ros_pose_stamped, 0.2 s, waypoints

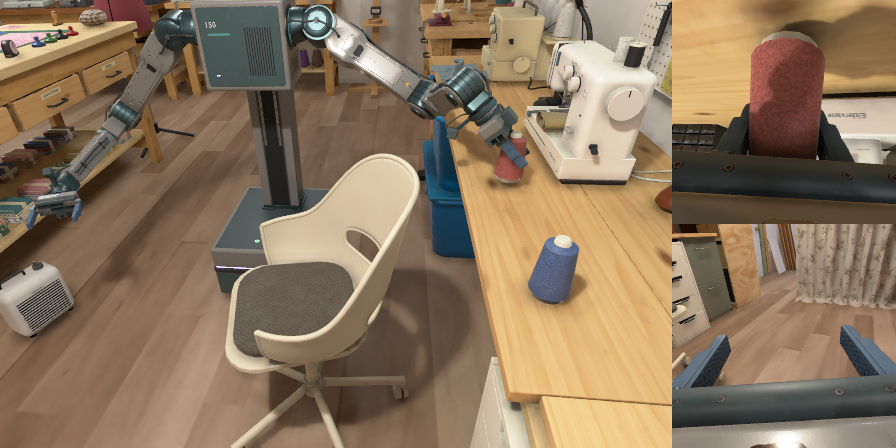R 574 -512 596, 91 41 -7, 41 -91 2, 110. L 570 778 824, 20 68 -70, -96 29 0, 54. Camera 1533 484 1275, -82 -13 -56, -12 99 -4
right_pose: {position: {x: 0.5740, y: -0.5121, z: 0.5959}, orientation: {x: -0.714, y: -0.160, z: -0.668, w: 0.134}}
right_gripper: {position: 0.1100}
left_pose: {position: {x: 0.5703, y: 0.7777, z: 0.8238}, orientation: {x: -0.551, y: 0.740, z: 0.230, w: 0.309}}
left_gripper: {position: 0.0536}

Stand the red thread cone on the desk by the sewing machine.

right_pose: {position: {x: 0.5743, y: -0.5128, z: 0.5951}, orientation: {x: -0.714, y: -0.160, z: -0.668, w: 0.134}}
left_pose: {position: {x: 0.5705, y: 0.7777, z: 0.8118}, orientation: {x: -0.550, y: 0.742, z: 0.230, w: 0.308}}
left_gripper: {position: 0.0438}
